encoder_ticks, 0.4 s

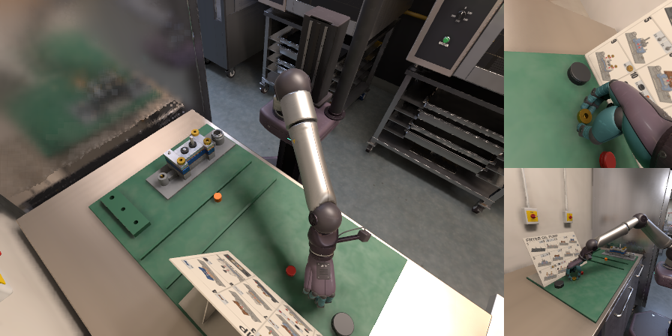R joints -29 53 24 64 -36 31 24, 575 483 27, 0 1 -100, 77 64 0, 23, tips 15 25 124, 24 64 126, 6 63 125, -10 40 66, -21 39 59. Torso joints 596. Base. Camera 849 449 817, -47 -38 -79, -65 76 2
1713,2650,2325,2778,1634,2405,2325,23,15,25,124,24,64,126,6,63,125,-10,40,66,-21,39,59,596,0,0,2048

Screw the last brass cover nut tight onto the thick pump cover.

1718,2641,2332,2778,1639,2415,2318,7,16,32,122,23,60,125,6,59,124,-10,40,63,-20,39,56,596,0,0,2048
